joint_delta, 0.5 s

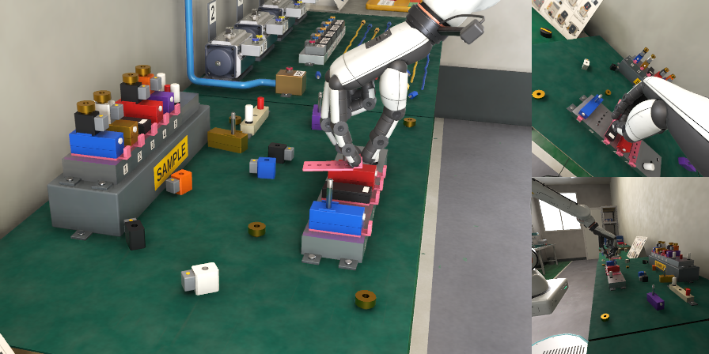R joints -28 -16 133 -28 34 21, 470 197 125, -1 0 -100, 98 21 -1, 0, tips 22 56 175, 33 76 177, 9 75 177, -15 61 79, -31 60 72. Torso joints 396. Base. Camera 350 1157 517, 24 -88 -41, -96 -27 2

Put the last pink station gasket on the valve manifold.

R394525542274541859500t501513496i498493497m499493496r500500500l501499501 B500500500
